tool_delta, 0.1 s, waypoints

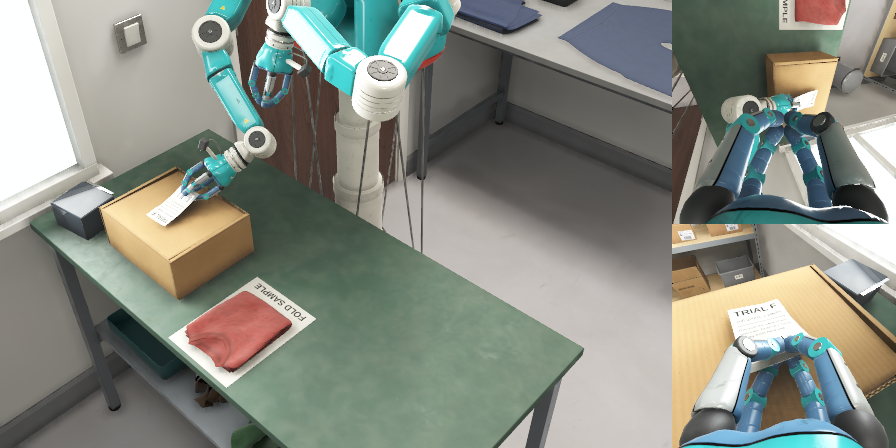R -389 1110 1446, -84 44 -32, 4 64 77, 0, tips 0 -7 121, 8 0 122, 0 6 122, -6 0 122. L -176 847 1423, -29 94 -17, 4 -16 -99, 5, tips 0 9 123, 9 0 124, 0 -9 123, -9 0 123. Base. Camera 1257, -2 64 76, 100 3 0

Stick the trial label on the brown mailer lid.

R496506500497497499500t500506497i489503493m500485491r519503487 L500500500500499500501t500500500i500500500m500500500r499500501 B500500500
